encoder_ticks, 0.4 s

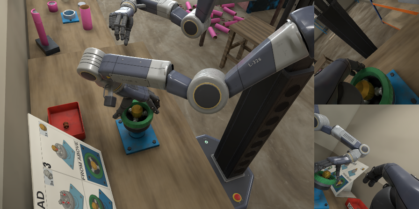R joints 54 16 -1 71 84 -113 -88, 397 -293 207, 30 69 -65, 42 52 74, 54, tips 15 12 125, 24 81 125, 6 82 125, -10 40 66, -22 39 59. L joints -17 52 -34 36 46 -114 -146, 429 -2 122, 0 0 -100, 100 -8 0, 96, tips 15 22 119, 21 -113 121, 5 -113 121, -12 -111 119, -28 -109 99. Torso joints 727. Base. Camera 578 496 761, -26 -61 -75, -94 33 6
2663,2229,2037,2854,3007,762,1052,54,15,12,125,24,81,125,6,82,125,-10,40,66,-22,39,59,1859,2636,1665,2456,2567,747,387,96,15,22,119,21,-113,121,5,-113,121,-12,-111,119,-28,-109,99,727,0,0,2048

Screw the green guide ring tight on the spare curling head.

2664,2229,2037,2854,3007,761,1052,55,14,11,125,24,81,125,6,82,125,-10,40,66,-22,39,59,1955,2474,1819,2694,2583,851,826,96,15,19,119,21,-115,120,5,-113,122,-12,-112,118,-28,-110,98,728,0,0,2048
